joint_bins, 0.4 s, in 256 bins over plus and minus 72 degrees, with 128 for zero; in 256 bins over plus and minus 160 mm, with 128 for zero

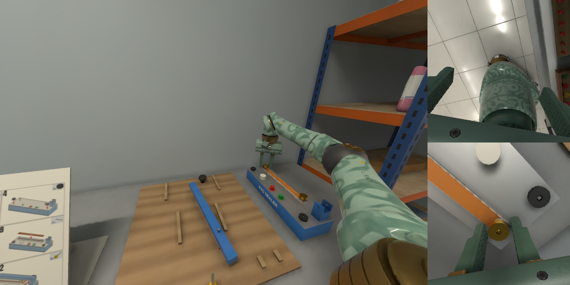R joints 123 81 -95 59 -135 122 1, 465 -677 83, 1 0 -100, 90 43 1, 31. L joints 56 97 -29 144 141 -114 117, 331 350 63, -7 -1 -100, 49 -87 -3, 110. Torso joints 154. Base. Head -46 20. Camera 221 -67 424, 65 -67 -35, -72 -70 0

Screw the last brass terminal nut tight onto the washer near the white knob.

128 128 128 128 128 128 128 0 128 128 128 128 128 128 128 255 128 128 128 128 128 128
